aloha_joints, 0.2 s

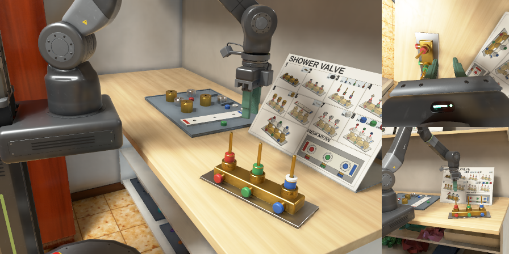R joints 22 42 90 0 48 34, 484 -243 968, 0 -1 -100, 83 56 -1, 37. Torso joints 539. Base. Camera 53 -951 1258, 33 86 -38, 94 -34 2
[0.383, 0.735, 1.577, -0.009, 0.829, 0.595, 0.33, 0.539, 0.000, 0.000, 0.000]

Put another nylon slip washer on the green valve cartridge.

[0.275, 0.732, 1.607, 0.004, 0.803, 0.617, 0.33, 0.539, 0.000, 0.000, 0.000]
